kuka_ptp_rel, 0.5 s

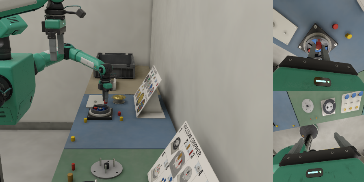R joints 4 138 26 99 -36 104 -154, 392 -368 549, 0 0 -100, 0 -100 0, 110. L joints 103 68 -111 111 -89 80 -108, 521 386 104, -1 0 -100, 50 -87 -1, 20. Torso joints 638. Base. Camera 613 -1372 743, 6 95 -31, 100 -5 3

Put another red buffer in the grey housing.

R: PTP_REL {A1 0.13, A2 -0.07, A3 -0.03, A4 0.09, A5 -0.01, A6 0.02, A7 0.03}
L: PTP_REL {A1 -0.94, A2 0.06, A3 -0.24, A4 0.50, A5 -1.14, A6 -1.07, A7 1.00}
L: GRIP(0.0)
